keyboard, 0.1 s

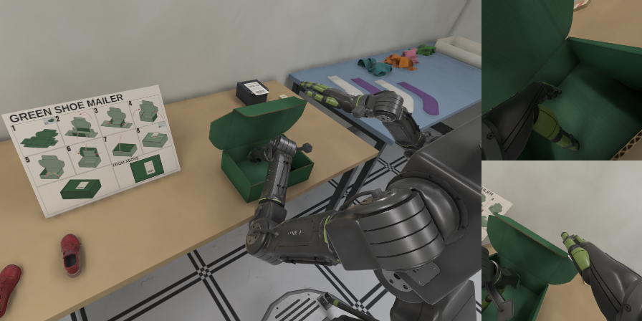R 294 477 795, -42 86 28, -52 -48 71, 29, tips 56 104 74, 27 143 97, 4 153 102, -18 145 97, -40 123 85. L 171 720 772, -1 100 1, 29 1 -96, 96, tips 15 12 123, 21 -106 124, 4 -106 125, -12 -107 122, -28 -103 103. Base. Camera 1516, 8 66 75, 99 -12 0

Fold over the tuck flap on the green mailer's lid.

R> d20 r3 w11 k2 e2 j2 x1
